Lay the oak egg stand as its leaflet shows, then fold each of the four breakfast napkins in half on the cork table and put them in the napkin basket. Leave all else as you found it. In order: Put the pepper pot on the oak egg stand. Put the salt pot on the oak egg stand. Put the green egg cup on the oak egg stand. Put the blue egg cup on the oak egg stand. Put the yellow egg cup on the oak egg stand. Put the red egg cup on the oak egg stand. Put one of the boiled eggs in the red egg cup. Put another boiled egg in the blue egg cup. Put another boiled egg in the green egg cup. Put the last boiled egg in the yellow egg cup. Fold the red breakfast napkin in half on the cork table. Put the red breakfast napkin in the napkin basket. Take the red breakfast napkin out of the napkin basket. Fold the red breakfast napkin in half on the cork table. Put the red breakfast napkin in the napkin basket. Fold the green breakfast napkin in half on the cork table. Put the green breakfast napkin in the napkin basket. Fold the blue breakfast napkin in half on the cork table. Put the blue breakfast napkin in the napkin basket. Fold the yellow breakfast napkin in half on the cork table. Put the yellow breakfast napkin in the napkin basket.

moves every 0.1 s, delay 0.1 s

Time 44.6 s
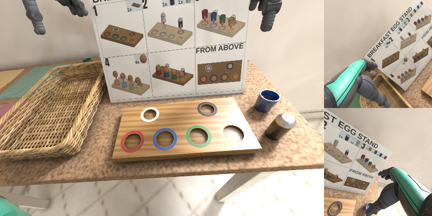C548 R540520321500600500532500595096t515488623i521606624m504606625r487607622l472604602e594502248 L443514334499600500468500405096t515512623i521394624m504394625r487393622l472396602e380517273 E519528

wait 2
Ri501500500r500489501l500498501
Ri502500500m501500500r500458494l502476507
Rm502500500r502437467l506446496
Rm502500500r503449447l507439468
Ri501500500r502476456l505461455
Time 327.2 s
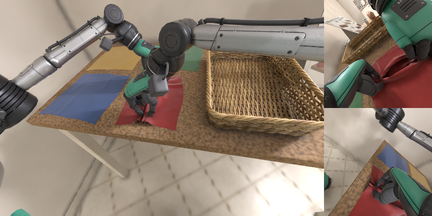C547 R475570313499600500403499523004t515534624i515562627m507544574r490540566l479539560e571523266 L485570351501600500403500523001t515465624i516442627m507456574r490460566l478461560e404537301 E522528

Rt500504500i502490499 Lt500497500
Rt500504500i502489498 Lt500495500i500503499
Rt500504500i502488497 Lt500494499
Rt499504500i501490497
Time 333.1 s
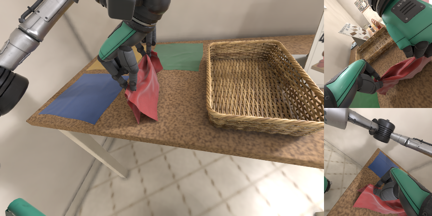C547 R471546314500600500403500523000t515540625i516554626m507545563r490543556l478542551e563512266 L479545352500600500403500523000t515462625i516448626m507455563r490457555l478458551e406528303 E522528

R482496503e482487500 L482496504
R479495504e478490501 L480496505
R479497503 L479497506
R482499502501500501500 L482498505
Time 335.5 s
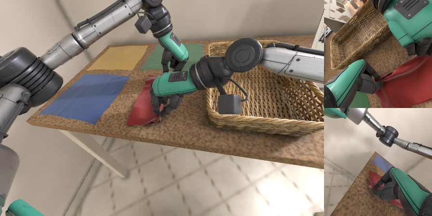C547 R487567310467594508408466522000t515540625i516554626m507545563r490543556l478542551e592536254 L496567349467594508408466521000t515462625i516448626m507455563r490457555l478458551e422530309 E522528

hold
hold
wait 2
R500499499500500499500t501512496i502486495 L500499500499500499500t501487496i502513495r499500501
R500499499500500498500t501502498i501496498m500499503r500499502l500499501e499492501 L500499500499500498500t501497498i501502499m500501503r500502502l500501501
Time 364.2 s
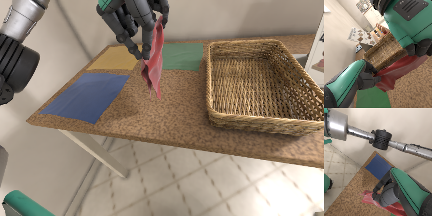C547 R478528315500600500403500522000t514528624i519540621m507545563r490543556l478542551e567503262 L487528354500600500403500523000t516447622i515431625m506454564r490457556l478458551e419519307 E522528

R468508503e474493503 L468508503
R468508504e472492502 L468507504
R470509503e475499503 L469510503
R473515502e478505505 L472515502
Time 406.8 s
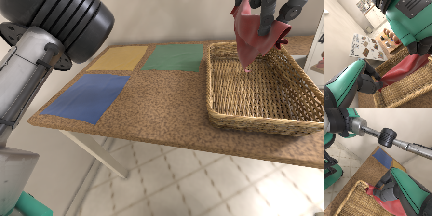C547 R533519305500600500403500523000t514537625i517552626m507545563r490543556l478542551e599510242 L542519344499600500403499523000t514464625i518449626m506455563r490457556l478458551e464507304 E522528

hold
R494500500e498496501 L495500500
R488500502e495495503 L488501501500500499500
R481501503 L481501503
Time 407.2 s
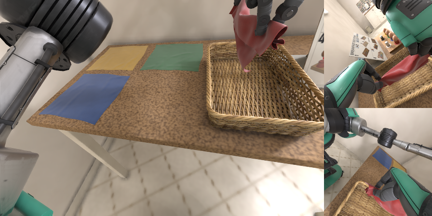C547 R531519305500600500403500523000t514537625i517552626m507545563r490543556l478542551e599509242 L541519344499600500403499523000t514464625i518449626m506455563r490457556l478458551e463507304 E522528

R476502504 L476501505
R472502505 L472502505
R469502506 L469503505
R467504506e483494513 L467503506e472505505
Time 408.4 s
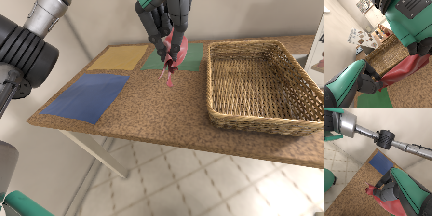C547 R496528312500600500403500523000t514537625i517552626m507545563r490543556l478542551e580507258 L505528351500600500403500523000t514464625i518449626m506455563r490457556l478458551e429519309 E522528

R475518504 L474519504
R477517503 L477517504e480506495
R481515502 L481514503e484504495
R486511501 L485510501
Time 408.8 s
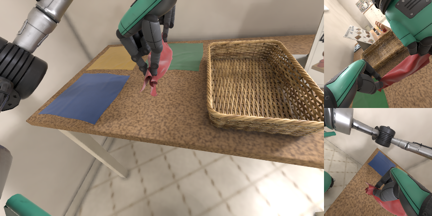C547 R484537314500600499403500523000t514537625i517552626m507545563r490543556l478542551e573508262 L493537353500600500403500523000t514464625i518449626m506455563r490457556l478458551e419523308 E522528

R490507501 L490507501
L495504501500500501500
R499501500
hold
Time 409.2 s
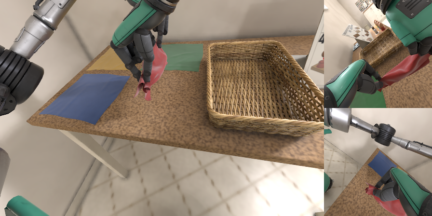C547 R480540314500600500403500523000t514537625i517552626m507545563r490543556l478542551e570509263 L489540354500600500403500523000t514464625i518449626m506455563r490457556l478458551e416525307 E522528

L500499499
R500499500
L500500499
R503501499 L504501499
R507502498 L507502498
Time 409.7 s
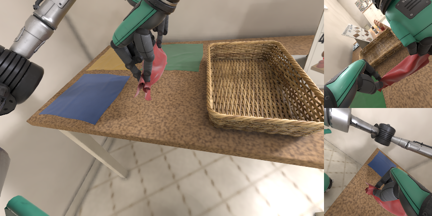C547 R480540315500600500403500523000t514537625i517552626m507545563r490543556l478542551e570509263 L489540354499600500403500523000t514464625i518449626m506455563r490457556l478458551e416525307 E522528

R511503497 L511503497
R514504496 L514504497
R517505496 L517505497
R518506495 L519506496
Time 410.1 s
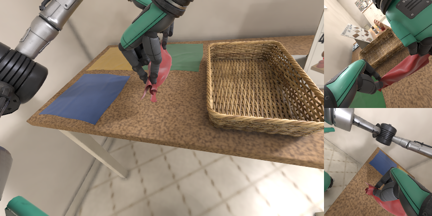C547 R484542313500600500403500523000t514537625i517552626m507545563r490543556l478542551e575511262 L494542353499600500403499523000t514464625i518449626m506455563r490457556l478458551e418526308 E522528

R519506495 L519506496
R516507495e515502492 L516507496
R507510497 L507511498
R498514500 L497514500
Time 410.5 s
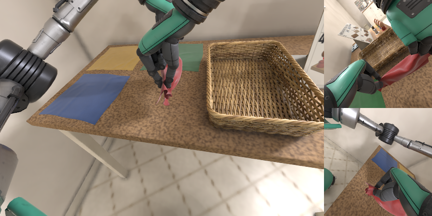C547 R492545311499600500403499523000t514537625i517552626m507545563r490543556l478542551e581513259 L502545351499600500403499523000t514464625i518449626m506455563r490457556l478458551e422527309 E522528

R490516502 L490515502500500499500
R486515503 L487515503
R486514503 L486514503
R486514503 L485513503
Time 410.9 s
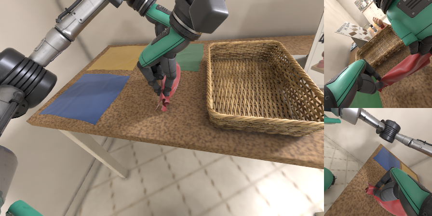C547 R489551312500600500403500523000t514537625i517552626m507545563r490543556l478542551e580515260 L499551352500600500403500523000t514464625i518449626m506455563r490457556l478458551e418531308 E522528

R485512503 L484512503e487501495
R483511503 L483511503e488501495
R482509503 L482509504
R482508503 L482508503
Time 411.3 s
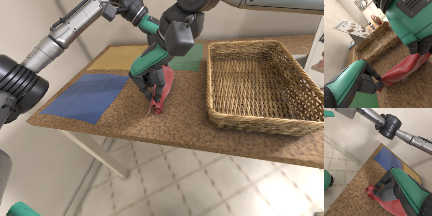C547 R482557314500600500403500523000t514537625i517552626m507545563r490543556l478542551e575517263 L492557354500600500403500523000t514464625i518449626m506455563r490457556l478458551e413532306 E522528

R481508504e485500506 L482508503
R482508504 L482508504
R483509503 L482509504500500501500
R485510503 L485509503
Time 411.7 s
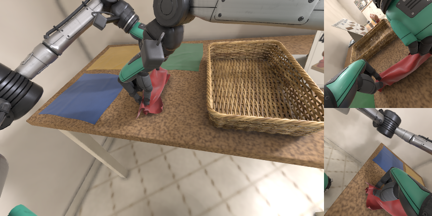C547 R475560315500600500403500523000t514537625i517552626m507545563r490543556l478542551e568517266 L484560355500600500403500523000t514464625i518449626m506455563r490457556l478458551e409534304 E522528

R494511501 L494511501
R501511499 L502512499
R505510499 L504510498
R503507499 L503507499
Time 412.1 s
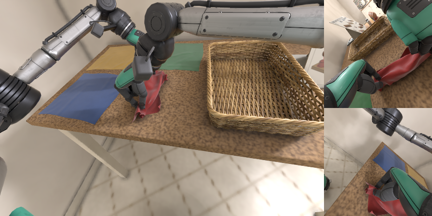C547 R471565316500600500403500523000t514537625i517552626m507545563r490543556l478542551e566520268 L481564356500600500403500523000t514464625i518449626m506455563r490457556l478458551e407536303 E522528

R501503499 L501503500
hold
hold
hold
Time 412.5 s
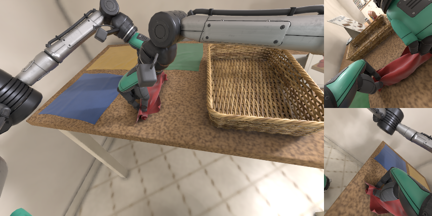C547 R472567316500600500403500523000t514537625i517552626m507545563r490543556l478542551e566521267 L482567356500600500403500523000t514464625i518449626m506455563r490457556l478458551e407536303 E522528

Rt502514496i502489496m500500501r500500501l500500501 Lt502487496i501511496m500500501r500500501l500500501
Rt501504498i500499499m500499505r500498504 Lt501496498i499501499m500501505r500501504
Rt500495499i498512501m500498508r500498508l501498504 Lt501505499i498489500m500502508r500502508l501503505
Rt500492499i498514500m500500506r500498508l501498507 Lt501507499i498486500m500500506r500501505l501502505
Rt501491499i498517499m500500506 Lt501508500i498484499m500500506
Rt500495500i499509498m500500505r500499503l500499504 Lt500505500i499492499m500500502r500500502l500500502
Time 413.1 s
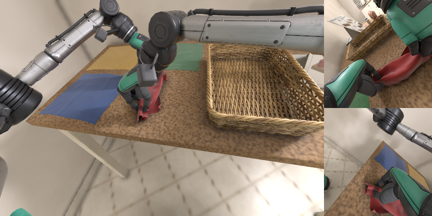C547 R472567316500600500403500523002t515534624i516558627m507543570r490541563l479540555e566521267 L482567356500600500403500523002t515467624i516442626m506456570r490459562l479460555e407536303 E522528

Ri500502499l500500502 Li500498500m500500502l500500502
Rr500500501 Lm500500502
Rl500500501 Lt500497500i500499500r500501502l501501503
Lt500493499i500504499m500501500r500500501l501500501
Lt501489498i501508498m500500497r500500497l500500498
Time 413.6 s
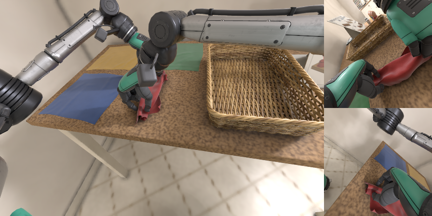C547 R472567316500600500403500523011t515529624i515565625m507543574r490540566l479539559e566521267 L482567356500600500403500523011t515472624i516435625m506456573r490459564l478460558e407536303 E522528

Lt501491498r500500497l501500497
R500499500 Lt499506501i499498501m500500502r500500502l500500501
R500498500 L500498500t499509502m500500502r500500502l500500502
R500496500 L500495500m500500502r500500502l500500502
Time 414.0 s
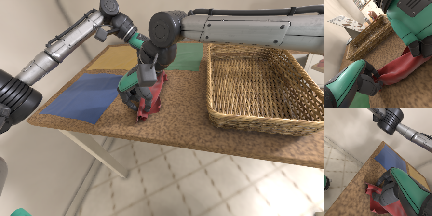C547 R472567316500600500403500523010t515529624i515565625m507543574r490540566l478539560e566521267 L482567356500600500403500523000t516463623i516441624m507456572r490460563l479461557e407536303 E522528

R500494500 L500494499m500500501r500500501l500500501
R500493500 L500493499i500499500
R500492499 L500492500
R500489499 L501489500e501493501
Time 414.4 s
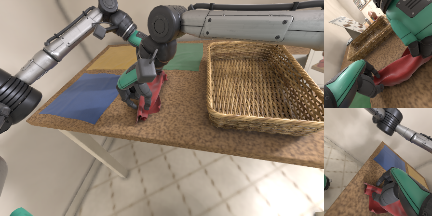C547 R472565316500600500403500523010t515529624i515565625m507543574r490540566l478539560e566520267 L481565356499600500403499523010t515471625i515436625m507457574r490460566l479461559e407536303 E522528

R500486500e498491499 L501487499
R500485500 L500484499
R500484499 L500484499
R500486499 L500486500
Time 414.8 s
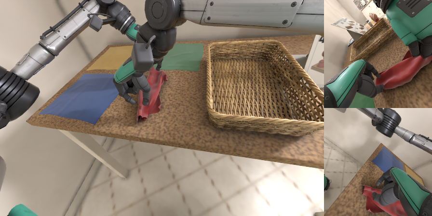C547 R472561316500600500403500523010t515529624i515565625m507543574r490540566l478539560e566517267 L482561356499600500403499523010t515471625i515435625m507457574r490460566l479461559e408533303 E522528

R500489500 L500489500
R500493500 L500493500
hold
hold
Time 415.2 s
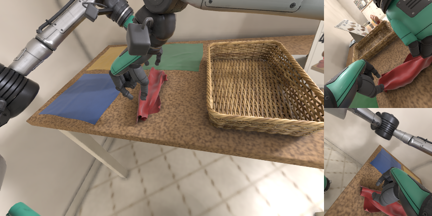C547 R472555316500600500403500523010t515529624i515565625m507543574r490540566l478539560e566516267 L482555356499600500403499523010t515471625i515435625m507457574r490460566l479461559e409532304 E522528

Ri500501500
R502502500t500505500i500496500 L499501501t500505500i500495500
R505504501 L498503502
R508507501500500501500t500505500 L498505504
R510509501t500505500i500496500 L498506506
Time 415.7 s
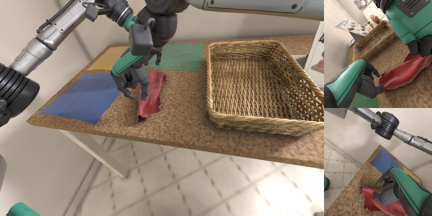C547 R473556316500600500403500523006t515532624i515562625m507543574r490540566l478539560e566516267 L481556357499600500403499523015t515474625i515432625m507457574r490460566l479461559e409532304 E522528

R512511502501500502500t500505500i500496500 L498507507
R513511502t500505500i500496500 L497508507
R514512502500500501500t500505500i500496500e513506496 L497510507
R514512502500500502500t500505500i500496500e512506496 L497510506
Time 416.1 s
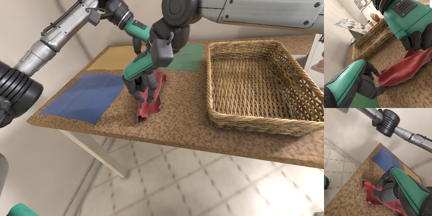C547 R478561317497600501403497523000t515538625i516558625m507543574r490540566l478539560e571520266 L480559360499600500403499523017t515476625i515431625m507457574r490460566l479461559e410533304 E522528

R513513502t500504500i500495500 L498511505
R511514501500500501500i501495500 L499510503
R505515501500500501500t501505498i501495498 L499511501
R501512501t502517494i503484494m500500497r500500498l500500498 L499509500
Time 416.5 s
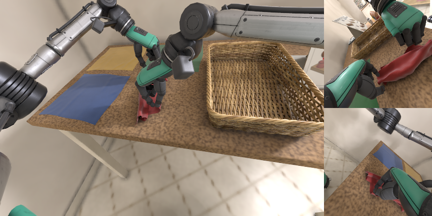C547 R483566318495600501403495523000t515541625i516555626m507543574r490540566l478539560e576523264 L480563362500600500403500523017t515476625i515431625m507457574r490460566l479461559e411535305 E522528

R498509500t503529487i505474486r500500497l501500497 L500507500
R498506500t505536481i507467480m500500497r500500497 L500504500
R499504500m500500497r500500497l501501497
Rm500500497r500500497 L500501500
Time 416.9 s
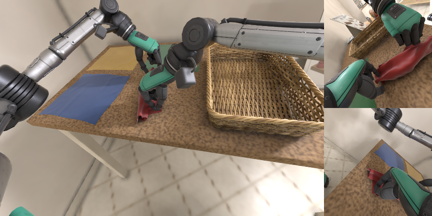C547 R483571318495600501403495523000t514544624i517552625m507544572r490540564l479539557e576526264 L480567362500600500403500523017t515476625i515431625m507457574r490460566l479461559e410536305 E522528

Rm500500497r500500497l500500498
Ri507468481m500500497r500500497l500500498
Rm500500497l500500498
Rm500500497r500501497l500501498
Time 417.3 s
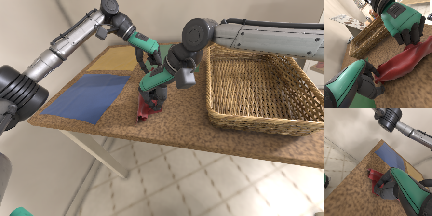C547 R483571318495600501403495523000t514544624i517552625m507544568r490540560l479540554e576526264 L480567362499600500403499523017t515476625i515431625m507457574r490460566l479461559e410536305 E522528

Rm500500497l500501498
hold
Rm500501498r499501498l500501499 L499500501
Rl500501499
Rm500501499r500501499
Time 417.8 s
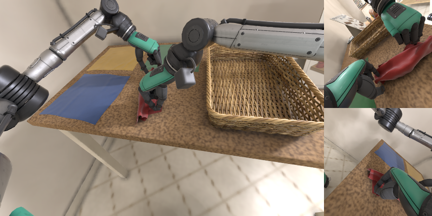C547 R483571318495600501403495523000t514544624i517552625m507544563r490541557l478541551e576526264 L479567362499600500403499523017t515476625i515431625m507457574r490460566l479461559e410536305 E522528

Rr500502499
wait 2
Lt500493500i500504500
hold
Li500505500
Lt500495500i500505500
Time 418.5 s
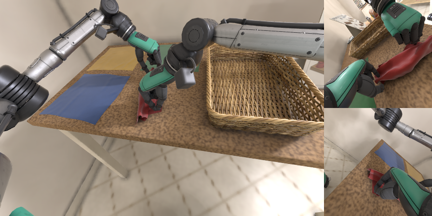C547 R483571318495600501403495523000t514544624i517552625m507545563r490543556l478542551e576526264 L479567362499600500403499523010t515470625i515434625m507457574r490460566l479461559e410536305 E522528

Lt500495500i500505500
Lt500495500i500505500
Lt500495500i500505500
Lt500495500i501505500
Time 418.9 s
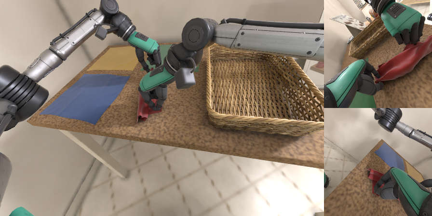C547 R483571318495600501403495523000t514544624i517552625m507545563r490543556l478542551e576526264 L479567362499600500403499523002t515465625i515440626m507457574r490460566l479461559e410536305 E522528

Lt500495500i501505500
Lt500495500i501505500
Lt500494500i500505500
Lt500494499i500506499
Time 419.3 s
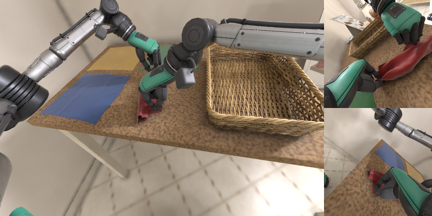C547 R483571318495600501403495523000t514544624i517552625m507545563r490543556l478542551e576526264 L479567362499600500403499523000t515460625i516444626m507457574r490460566l479461559e410536305 E522528

Lt500493499i501507498
Li501505499
Lt501493497i502509497m500500499r500500499
Lt501489496i502514496m500500497r500500497l500500498
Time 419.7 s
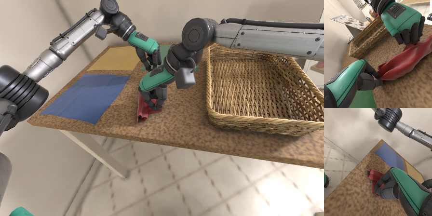C547 R483571318495600501403495523000t514544624i517552625m507545563r490543556l478542551e576526264 L479567362499600500403499523000t515459626i516444627m507457574r490460566l479461559e410536305 E522528

Lt501484495i503518494l501500497
Lt501483495m500500497r500500497
L499501501m500500497r500500497l501499497
Lm500500497
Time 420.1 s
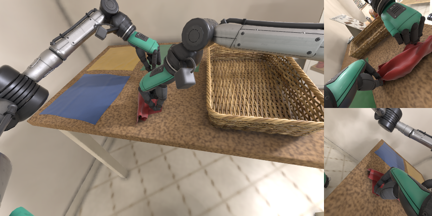C547 R483571318495600501403495523000t514544624i517552625m507545563r490543556l478542551e576526264 L479567362499600500403499523000t516460626i518446626m507457571r491460563l479461557e410536305 E522528

Lm500500497r499500497l500500498
Lm500500497r499500497l500500498
L499500500m500500497l500500498
Lm500500497r500499497l500499498
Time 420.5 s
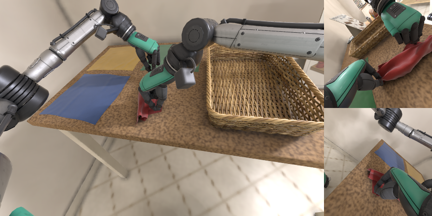C547 R483571318495600501403495523000t514544624i517552625m507545563r490543556l478542551e576526264 L479567363499600500403499523000t516460626i518446626m507457567r490460559l479460554e410536305 E522528

L499500501m500500497l500499498
Lm500499498
Lr500499499l500499499
Lm500499499r500498499
L499501501
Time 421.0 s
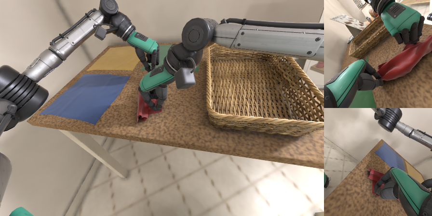C547 R483571318495600501403495523000t514544624i517552625m507545563r490543556l478542551e576526264 L479567363499600500403500523000t516460626i518446626m507456563r490459557l478459551e410536305 E522528

hold
hold
L499500500
hold
hold
L499501501
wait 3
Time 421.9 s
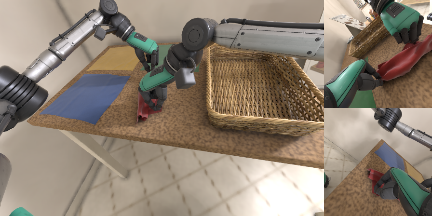C547 R483571318495600501403495523000t514544624i517552625m507545563r490543556l478542551e576526264 L478568363499600500403500523000t516460626i518446626m507455563r490457556l478458551e410536305 E522528

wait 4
R501504500 L498499501
R503504498 L496498501
R505504496t506534482 L495498502
R507504494 L495497502
R510504492 L494496502
